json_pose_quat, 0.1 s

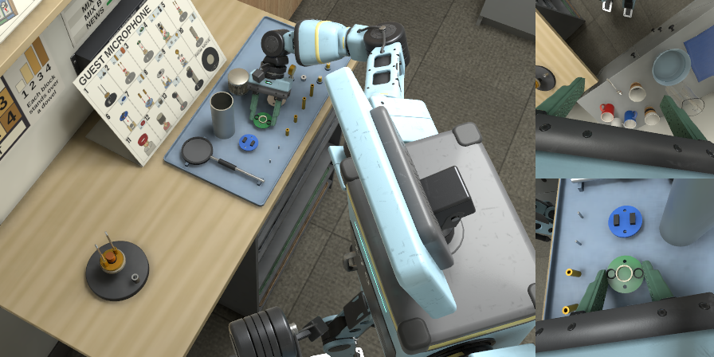R 148 -619 23, 32 52 -79, 85 -52 0, 50. L 336 144 454, 0 0 -100, 0 100 0, 110. Base. Camera 388 359 1464, -12 -48 -87, -97 24 1
{"right": {"position": [0.148, -0.619, 0.023], "rotation": [0.158, -0.825, -0.462, -0.284], "gripper": 0.050}, "left": {"position": [0.336, 0.144, 0.454], "rotation": [0.000, 0.000, 1.000, -0.001], "gripper": 0.110}, "base": [0.000, 0.000, 0.000]}

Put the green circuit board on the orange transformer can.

{"right": {"position": [0.149, -0.619, 0.049], "gripper": 0.040}}
